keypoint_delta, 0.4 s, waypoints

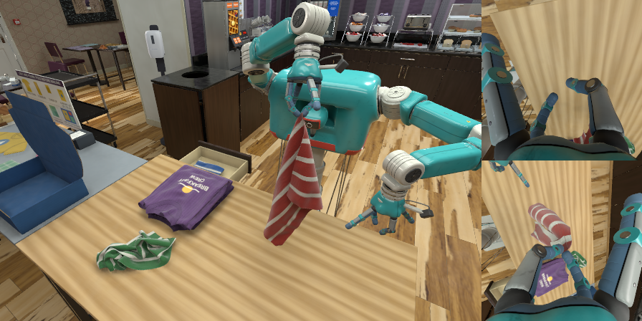R 147 255 601, -7 92 -39, -99 -11 -7, 1, tips 0 -5 122, 96 0 108, 0 9 122, -96 0 109. L 396 586 521, 0 100 0, 9 0 -100, 22, tips 0 18 123, 96 0 109, 0 -18 123, -97 0 108. Base. Camera 1590, -1 55 84, 100 2 0

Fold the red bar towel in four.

R500500500496499500505500500t500505497i500500500m500491495r500500500 L500500500500500504500500496t500499499m500500500r500500500 B500500500
